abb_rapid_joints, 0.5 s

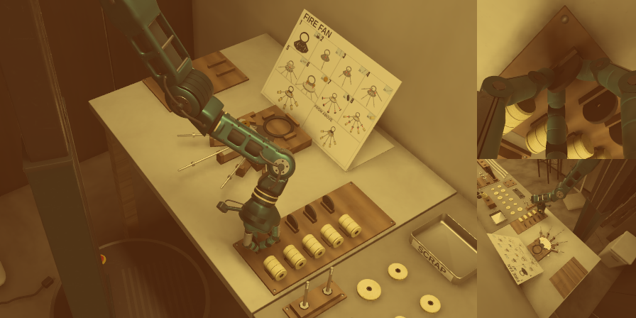R joints 38 25 42 -38 -83 -61, 338 -286 37, 0 0 -100, 83 56 0, 15, tips 0 -11 153, 24 14 152, -7 4 152. Torso joints 844. Base. Camera 14 -1200 1324, 20 67 -71, 96 -27 1
MoveAbsJ [37.8,24.6,42.3,-38.1,-83.3,-61.5], vmax, fine, tool0;
g_MoveTo 14.5;
Set_thumb [0.0,-10.9,152.8];
Set_index [23.8,13.7,152.2];
Set_middle [-7.2,4.2,151.6];
Set_torso [844.2];
Set_base [0.0,0.0,0.0];

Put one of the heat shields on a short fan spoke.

MoveAbsJ [35.1,14.4,73.9,-38.0,-98.4,-76.7], vmax, fine, tool0;
g_MoveTo 0.2;
Set_thumb [0.0,-0.5,147.2];
Set_index [23.6,13.6,151.9];
Set_middle [-0.9,0.3,147.9];
Set_base [-0.2,0.0,0.0];
